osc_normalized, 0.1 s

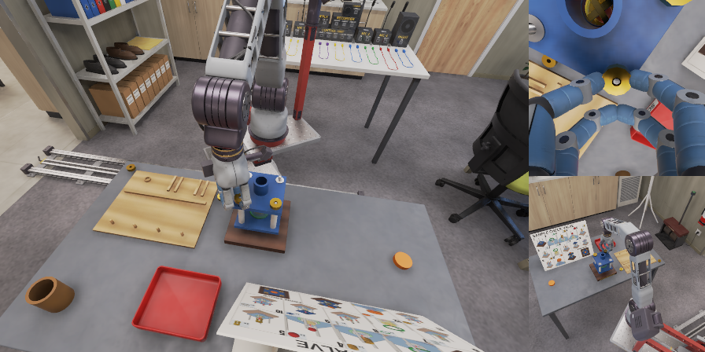R 729 -304 970, 0 0 -100, 100 -5 0, 20, tips 17 -18 145, 18 18 146, -18 4 142, -18 -5 142. Base. Camera 1062 -397 1422, -60 31 -73, 43 90 4

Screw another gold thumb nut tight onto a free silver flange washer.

[-0.008, 0.000, 0.000, -0.001, -0.003, -0.045, 0.92, 0.000, 0.000, 0.000, 0.000, 0.000, 0.000, 0.000, 0.000, 0.000, 0.000, 0.000, 0.000, 0.000, 0.000, 0.000]
